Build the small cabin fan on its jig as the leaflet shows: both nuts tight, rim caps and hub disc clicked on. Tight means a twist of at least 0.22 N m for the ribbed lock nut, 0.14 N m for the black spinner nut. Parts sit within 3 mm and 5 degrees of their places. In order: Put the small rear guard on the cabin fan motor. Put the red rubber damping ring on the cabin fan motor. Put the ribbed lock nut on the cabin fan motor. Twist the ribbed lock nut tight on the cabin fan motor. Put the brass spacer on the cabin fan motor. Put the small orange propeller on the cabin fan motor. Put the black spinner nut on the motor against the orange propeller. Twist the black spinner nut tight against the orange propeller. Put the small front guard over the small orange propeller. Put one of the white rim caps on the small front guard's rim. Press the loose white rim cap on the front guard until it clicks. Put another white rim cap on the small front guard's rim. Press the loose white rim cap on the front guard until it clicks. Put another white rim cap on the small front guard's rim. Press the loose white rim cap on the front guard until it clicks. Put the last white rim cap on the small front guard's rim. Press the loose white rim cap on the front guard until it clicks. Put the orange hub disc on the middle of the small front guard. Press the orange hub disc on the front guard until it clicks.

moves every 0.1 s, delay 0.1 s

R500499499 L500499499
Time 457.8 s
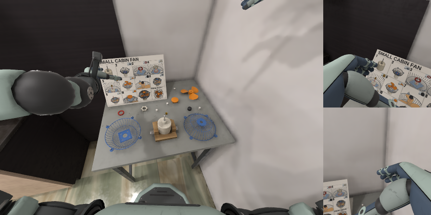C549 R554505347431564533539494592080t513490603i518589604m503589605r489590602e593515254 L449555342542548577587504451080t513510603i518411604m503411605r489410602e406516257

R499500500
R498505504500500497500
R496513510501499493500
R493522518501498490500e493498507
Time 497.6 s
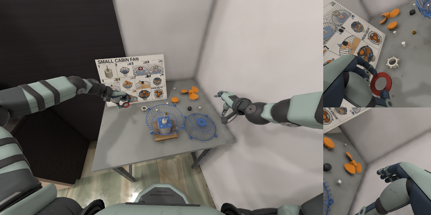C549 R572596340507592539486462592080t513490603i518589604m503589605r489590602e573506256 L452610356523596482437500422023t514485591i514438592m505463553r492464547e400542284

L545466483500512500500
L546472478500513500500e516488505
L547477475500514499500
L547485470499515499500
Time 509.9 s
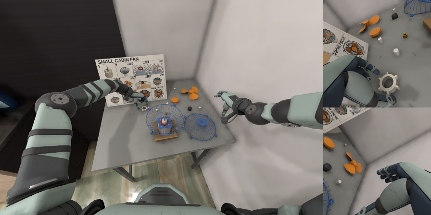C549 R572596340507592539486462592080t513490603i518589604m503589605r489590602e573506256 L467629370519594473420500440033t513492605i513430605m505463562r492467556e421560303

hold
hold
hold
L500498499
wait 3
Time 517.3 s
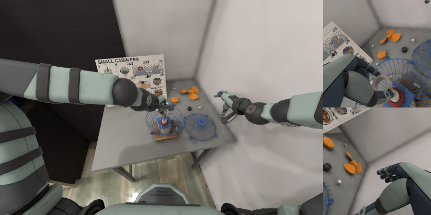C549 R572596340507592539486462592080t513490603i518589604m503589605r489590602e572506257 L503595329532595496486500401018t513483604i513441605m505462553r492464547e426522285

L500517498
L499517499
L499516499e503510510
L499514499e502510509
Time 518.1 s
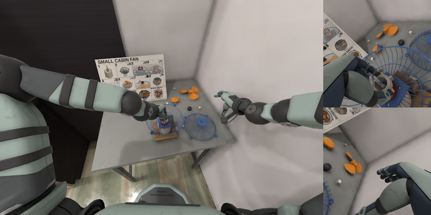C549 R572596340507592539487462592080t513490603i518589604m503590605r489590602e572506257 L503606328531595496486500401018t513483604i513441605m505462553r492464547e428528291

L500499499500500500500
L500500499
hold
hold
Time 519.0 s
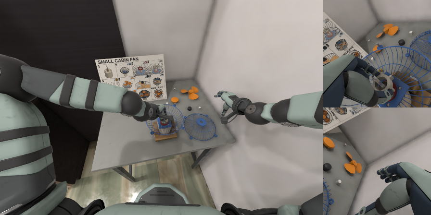C549 R572596340507592539486462592080t513490603i518589604m503589605r489590602e572506257 L503607329531595496486500401018t515483604i513441605m505462553r492464547e428528291

L499504499
L499505499t500483496
L499505499
L499505499
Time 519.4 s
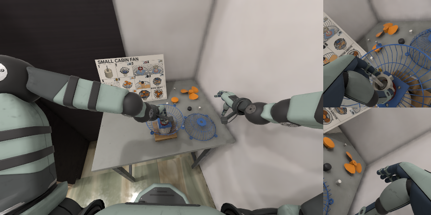C549 R572596340507592539486462592080t513490603i518589604m503589605r489590602e572506257 L503609329531595496486501401018t515483604i513441605m505462553r492463547e429529292

L500499499
Lt500486497i501514496
hold
hold
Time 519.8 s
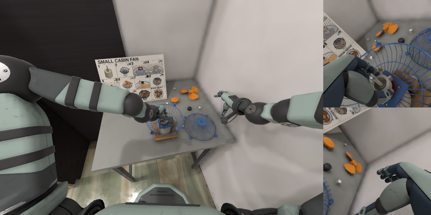C549 R572596340507592539486462592080t513490603i518589604m503589605r489590602e572506257 L503609329531595496486500401018t513483604i512442605m505462553r492463547e429529292

hold
hold
L498499499500520500500t501484497i502516496e485498493
L498499500500540501500t502483496e476498490
L498499500500552500500t501483496e478508497
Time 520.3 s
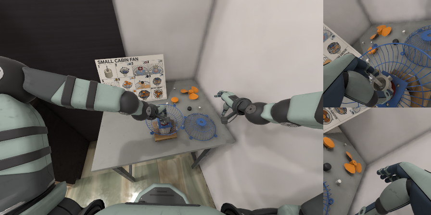C549 R572596340507592539487462592080t513490603i518589604m503589605r489590602e572506257 L503609329530595490468500405018t514482604i512441605m505462553r492463547e426528291

L500499500500557500500t500484496i503517495
L501499501500561500500
L502499500500562500500
L502499499500562499500
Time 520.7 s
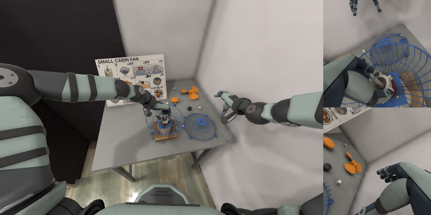C549 R572596340507592539486462592080t513490603i518589604m503590605r489590602e573506257 L503609328512595471408500461018t515482604i513441605m505462553r492463547e423533293

L502500499500562500500t498485496
L503499498500562500500t499492499i501508499
L503499497500561500500t500499500i500499500
L502499497500546500500t500499500
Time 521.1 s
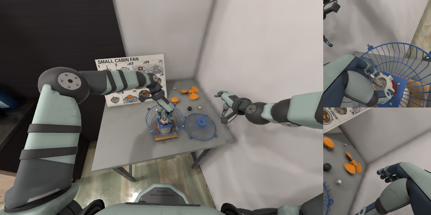C549 R572596340507592539487462592080t513490603i518589604m503590605r489590602e572506256 L503609328486595472412500547019t515484605i513442605m505462553r492463547e443539301

L501499498500523501500t499500500
L500499498i500499500
Lt498500499i500498500
Lt498501499i500496500
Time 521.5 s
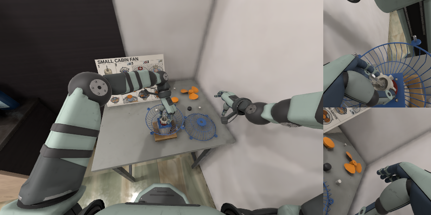C549 R572596340507592539486462592080t513490603i518589604m503589605r489590602e572506256 L503609328478595478430500572022t516486605i512440605m505462553r492463547e455543302

hold
hold
L500500498
Li500501500
Li500501500
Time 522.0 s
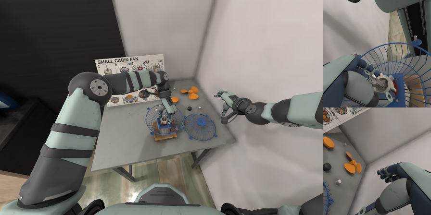C549 R572596340507592539487462592080t513490603i518589604m503589605r489590602e572506256 L503609328477595478430500571026t515488604i512436605m505462553r492463547e455543302

hold
Lt499498500
L499498499
L498491499
L497486500500494500500t499497500
L497489501500472500500
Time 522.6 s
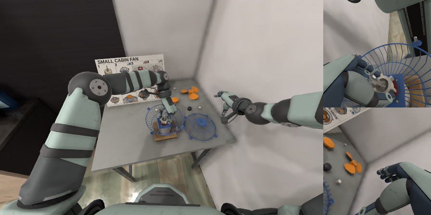C549 R572596340507592539487462592080t513490603i518589604m503589605r489590602e572506256 L503607328477595478430500571025t514488604i512437605m505462553r492463547e455542302

L497495501500451500500i500499500m500501503r500501503
L496498500500441499500t499500500m500501506r500501504
L496499499500439499500m500502506r500501504e439488483
L497499499501439499500m500500505r500501504e447490480
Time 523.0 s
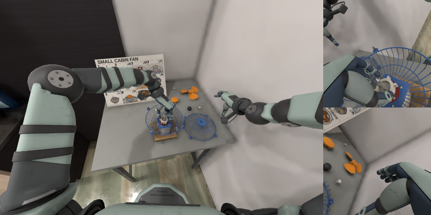C549 R572596340507592539486462592080t513490603i518589604m503589605r489590602e572506256 L503605328493595469402500520023t514485604i512437605m505463556r492464549e437536298

L498499500501439500500m500500504r500501504
L498499499501439500500r500501504
L499499499501440500500
L499499498501445499500e516480490
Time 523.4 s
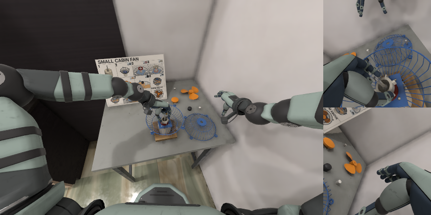C549 R572596340507592539486462592080t513490603i518589604m503589605r489590602e573506256 L503605328520595476423500436023t513486604i512436605m505464561r492466554e420530290

L500499498501450499500
L500504499501464499500e535486499
L500510500501483500500e522498505
L500512500500508500500e500504504
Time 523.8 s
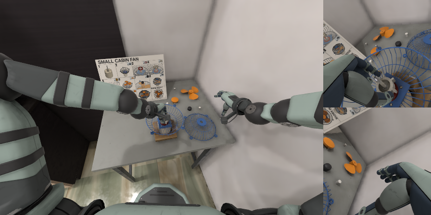C549 R572596340507592539487462592080t513490603i518589604m503589605r489590602e572506257 L503606329531595495483501402023t513486604i512436605m505464562r492466555e430522287

L499507501499532501500e485503498
L499501501499547500500e477510501
L500498500500556500500
L502499499500560500500
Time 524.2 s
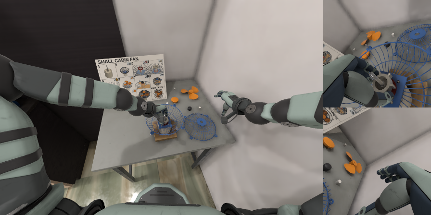C549 R572596340507592539486462592080t513490603i518589604m503590605r489590602e572506257 L503609329527595484449499414023t513486604i512436605m505464562r492466555e427524287

L503499499500561500500
L503500498500562499500
L502500497500561499500
L501500496500561500500
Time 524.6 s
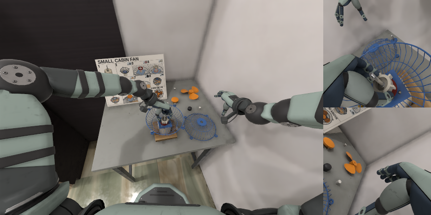C549 R572596340507592539486462592080t513490603i518589604m503589605r489590602e572506256 L503609328505595469401500484023t513486604i512435605m505464562r492466555e431533295

L501499496500562501500i501501500
L501497496500554501500
L500491497499531500500
L498487498499503500500t499500500
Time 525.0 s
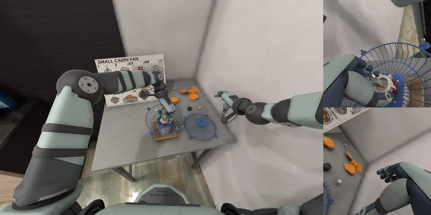C549 R572596340507592539487462592080t513490603i518589604m503589605r489590602e572506256 L503608328480595476424500565024t513487604i513435605m505464562r492466555e452542302

L496491499500472500500t499495500i500504500
L496496500500449500500t499500500i500499500
L496498501500439500500t500499500i500499500
L497499501500438500500t500501500e446480480
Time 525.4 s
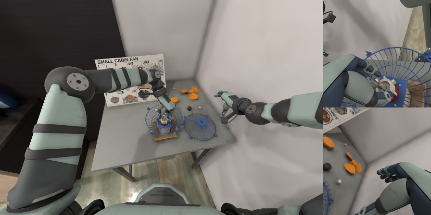C549 R571596340507592539486462592080t513490603i518589604m503589605r489590602e572506256 L502605328488595471408500540021t513484604i513438605m505464562r492466555e443537300

L498499500500439500500
L497499499501439500500
L497499499501439500500
L498499498501441500500
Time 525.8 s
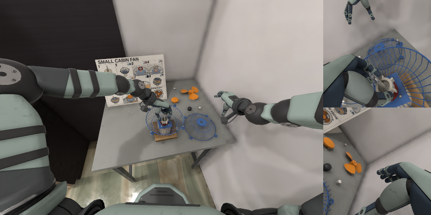C549 R572596340507592539486462592080t513490603i518589604m503589605r489590602e573506257 L503606328515595472412500453023t513485604i513436605m505464562r492466555e425529290

L499499498501446499500
L500499499501450499500
L500504499501465500500
L500511500
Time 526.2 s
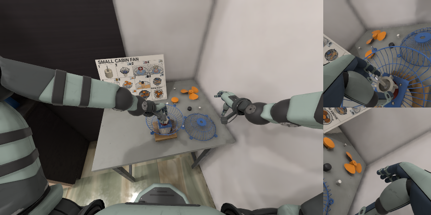C549 R572596340507592539486462592080t513490603i518589604m503589605r489590602e573506257 L503606328531595492473500404023t513485604i513436605m505464562r492466555e432519283

L500512500500512500500e499505505
L499506501499535500500e480509505
L499500501500550500500e472517510
L501499500500557499500
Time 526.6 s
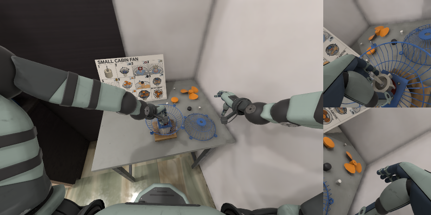C549 R572596340507592539486462592080t513490603i518589604m503589605r489590602e572506257 L503609329528595486455500411023t513485604i513435605m505464562r492466555e430521285

L502499499500561499500
L503499499500562500500i500502500
L503500498500562500500
L502500497500562500500
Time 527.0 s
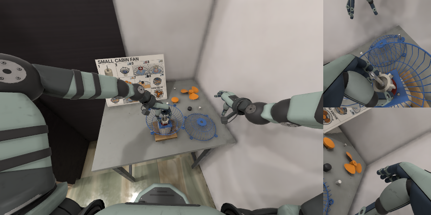C549 R572596340507592539486462592080t513490603i518589604m503589605r489590602e573506256 L503609328511595470406500467023t513485604i512435605m505464562r492466555e431529292

L501499496500562500500
L501499496500561500500
L500496496500550500500i501501501
L499490497500527501500
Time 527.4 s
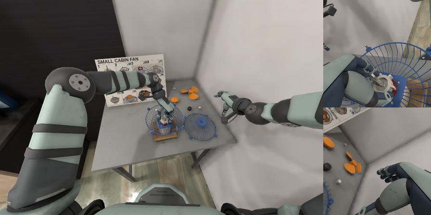C549 R572596340507592539487462592080t513490603i518589604m503590605r489590602e572506256 L502609328484595474415500553023t513486604i512436605m505464562r492466555e449541302

L498488498500496501500
L497492499500465500500
L496497500499446500500i500500499e450475487
L496498501500439500500
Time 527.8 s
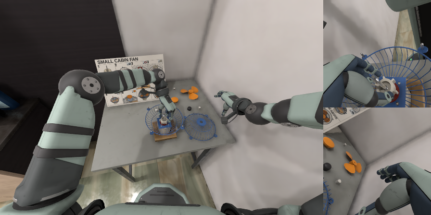C549 R571596340507592539487462592080t513490603i518589604m503589605r489590602e572506256 L502605328483595474416500554023t513486604i513437606m505464562r492466555e448539301

L496499501500439500500
L497499500500439500500
L498499499501439500500
L498499499501439500500
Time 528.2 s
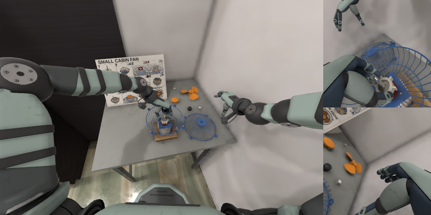C549 R572596340507592539486462592080t513490603i518589604m503589605r489590602e573506256 L503606328509595469405499469023t513486604i513436605m505464562r492466555e429529292

L498499498501442499500
L498499499501446499500e520481487
L500500499501452500500e533484493
L501506499501469500500
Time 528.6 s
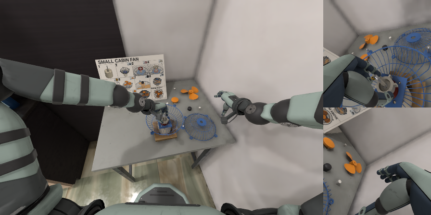C549 R572596340507592539486462592080t513490603i518589604m503589605r489590602e573506257 L503606328529595487460500408023t513486604i513436605m505464562r492466555e429520284

L501511499501490500500
L499511500500517500500e495505504
L499505501499539500500e479509504
L500499501500552500500
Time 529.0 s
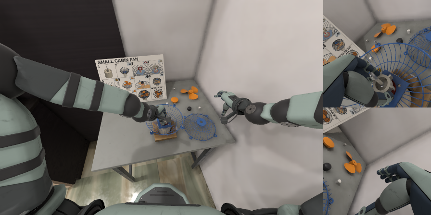C549 R572597340507592539487462592080t513490603i518589604m503589605r489590602e572506257 L502610329530595493477500403023t513486604i513436605m505464562r492466555e435519284

L501499500500558500500
L502499499500561500500
L503499499500562500500
L503499498500562499500
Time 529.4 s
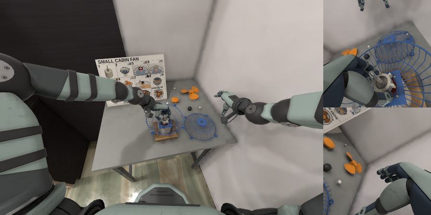C549 R572596340507592539486462592080t513490603i518589604m503590605r489590602e573506256 L503609328515595473413500450024t513486604i513435605m505464562r492466555e429527290

L502500496500562499500
L501500496500562500500i500501501
L501500496500561501500
L500499496500545501500
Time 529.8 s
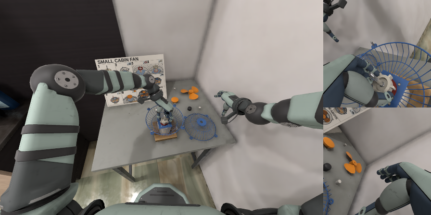C549 R572596340507592539487462592080t513490603i518589604m503589605r489590602e572506256 L503609328489595471407500538023t513486604i512435605m505464562r492466555e445538300

L499499497499521500500
hold
L498499498500500500500i500502499
hold
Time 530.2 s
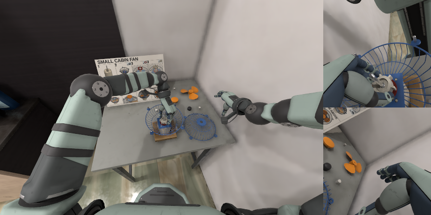C549 R572596340507592539487462592080t513490603i518589604m503590605r489590602e572506256 L502609328478595478430501572024t513486604i512435606m505464562r492466555e454545303

hold
L499495499t500498500
L498489499i501502500
L498488500500485500500
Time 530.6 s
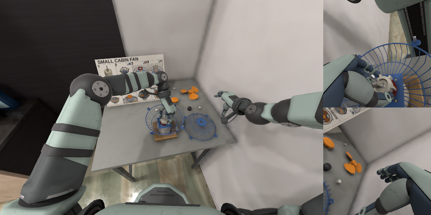C549 R572596340507592539487462592080t513490603i518589604m503589605r489590602e572506256 L502608328478595478430500571024t513487604i512435605m505464562r492466555e454544303

L498493500500460500500
L497498500500444500500t500501500i500499500e450473485
L495499500500439500500t500501500
L496499500501439500500
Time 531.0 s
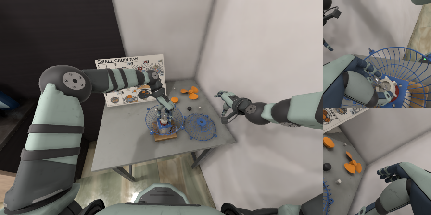C549 R572596340507592539486462592080t513490603i518589604m503589605r489590602e572506256 L502605328490595470405500531022t513485604i513437605m505464562r492466555e442536299

L497499500501439500500
L498499500501439500500
L498499499501439499500
L499499498501442499500
